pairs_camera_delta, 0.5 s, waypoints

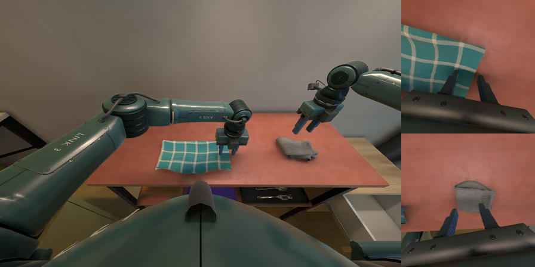R 391 -15 511, 1 67 74, 99 -13 11, 48. L 110 77 560, -3 68 73, 100 1 2, 44. Base. Head 0 47. Camera 1267, 0 -68 -73

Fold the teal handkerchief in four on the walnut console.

R: position x=+0 y=+0 z=+0 | L: position x=-4 y=+9 z=+11 rotation rx=-0.4 ry=+1.0 rz=+0.9 grip=-14 | base forward=+0 left=+0 turn_left=+0.0
